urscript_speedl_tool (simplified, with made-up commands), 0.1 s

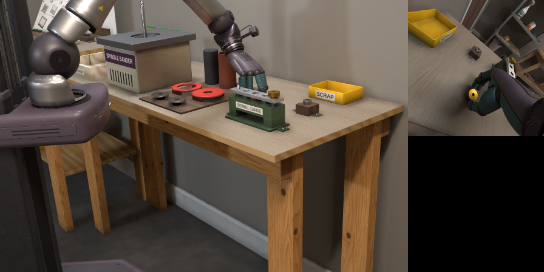R 116 397 1376, 0 100 0, 58 0 -81, 34, tips 15 23 124, 24 71 125, 6 71 125, -10 40 66, -22 39 59. Base. Camera 421, -2 34 94, 100 6 0

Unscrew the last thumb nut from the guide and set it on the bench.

speedl(in_tool([-0.001, -0.004, -0.140, 0.01, 0.00, 1.09]), a=5)
rq_move(167)
set_thumb([0.000, 0.000, 0.000])
set_index([0.000, 0.000, 0.000])
set_middle([0.000, 0.000, 0.000])
set_ring([0.000, 0.000, 0.000])
set_little([0.000, 0.000, 0.000])
set_base([0.000, 0.000, 0.00])
